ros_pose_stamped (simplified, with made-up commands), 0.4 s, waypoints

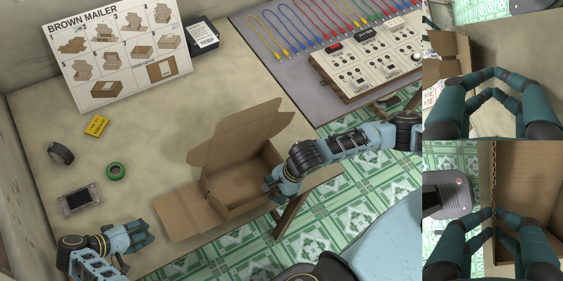R 357 12 67, 11 12 -99, 99 -7 10, 0, tips 18 -6 130, 19 7 131, -19 7 131, -19 -6 130. L 451 374 33, -4 -82 -58, 2 57 -82, 0, tips 19 6 128, 19 -4 127, -19 -5 128, -19 5 127. Base. Camera 94 435 1098, 42 -30 -86, -53 -85 3
right_pose: {position: {x: 0.3565, y: 0.0117, z: 0.0675}, orientation: {x: -0.726, y: -0.683, z: -0.080, w: 0.006}}
right_gripper: {position: 0.0000}
right_thumb: {thumb_x: 0.0184, thumb_y: -0.0056, thumb_z: 0.1300}
right_index: {index_x: 0.0186, index_y: 0.0068, index_z: 0.1308}
right_middle: {middle_x: -0.0186, middle_y: 0.0066, middle_z: 0.1310}
right_ring: {ring_x: -0.0186, ring_y: -0.0057, ring_z: 0.1304}
left_pose: {position: {x: 0.4508, y: 0.3738, z: 0.0334}, orientation: {x: -0.019, y: -0.887, z: 0.461, w: 0.011}}
left_gripper: {position: 0.0000}
left_thumb: {thumb_x: 0.0186, thumb_y: 0.0065, thumb_z: 0.1284}
left_index: {index_x: 0.0186, index_y: -0.0035, index_z: 0.1273}
left_middle: {middle_x: -0.0186, middle_y: -0.0051, middle_z: 0.1277}
left_ring: {ring_x: -0.0186, ring_y: 0.0050, ring_z: 0.1274}
base: {forward: 0.0000, left: 0.0000, turn_left: 0.000}

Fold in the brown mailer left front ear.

right_pose: {position: {x: 0.3561, y: 0.0064, z: 0.0723}, orientation: {x: -0.725, y: -0.679, z: -0.112, w: 0.033}}
right_thumb: {thumb_x: 0.0184, thumb_y: 0.0163, thumb_z: 0.1160}
right_index: {index_x: 0.0186, index_y: -0.0278, index_z: 0.1053}
right_middle: {middle_x: -0.0186, middle_y: -0.0272, middle_z: 0.1061}
right_ring: {ring_x: -0.0186, ring_y: 0.0262, ring_z: 0.1063}
left_pose: {position: {x: 0.4510, y: 0.3738, z: 0.0333}, orientation: {x: -0.019, y: -0.887, z: 0.461, w: 0.012}}
left_thumb: {thumb_x: 0.0186, thumb_y: 0.0098, thumb_z: 0.1295}
left_index: {index_x: 0.0186, index_y: -0.0066, index_z: 0.1284}
left_middle: {middle_x: -0.0186, middle_y: -0.0074, middle_z: 0.1288}
left_ring: {ring_x: -0.0186, ring_y: 0.0072, ring_z: 0.1285}
